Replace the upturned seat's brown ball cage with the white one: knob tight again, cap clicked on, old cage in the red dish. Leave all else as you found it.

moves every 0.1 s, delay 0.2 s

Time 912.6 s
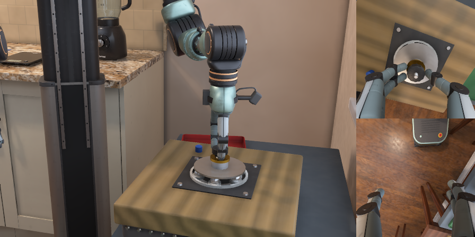C520 R388593468500600500598500517126t500425646i512574647m488574647e375556543 L523602484500600500499500400034t500527645i512476646m488475646e504552561

L499498501500506500500m500504500
L499499501500511500500t500494499i500503499m500503499
L499499501500526500500t500485496i500509497m500508497
L499499500500544500500t500478492i500515494m500514495
L499499501500555500500i500515494
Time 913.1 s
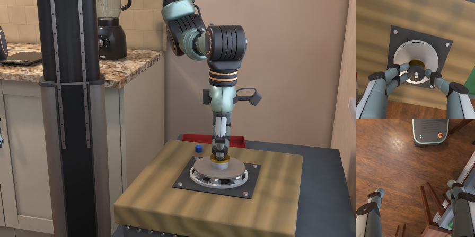C520 R388593468500600500598500517126t500425646i512574647m488574647e375556544 L523602484500600500485500401029t500525645i512480646m488480646e504552561

L500498501499559500500t500480493i500517494m500515495
L500498501499560500500
L500498501500559500500
L499499501500559500500
L499499501500560500500
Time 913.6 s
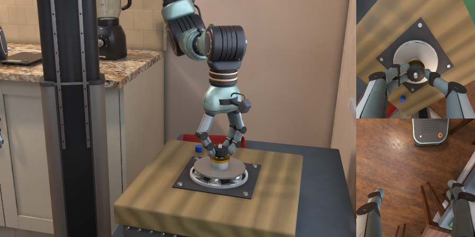C520 R388593468500600500598500517126t500425646i512574647m488574647e375556544 L523602484500600500410500457026t500524645i512481646m488480646e504552562

L499498501500559500500
L500498501500559500500
L500498501500560500500
L500498501500560500500
L499499501500559500500
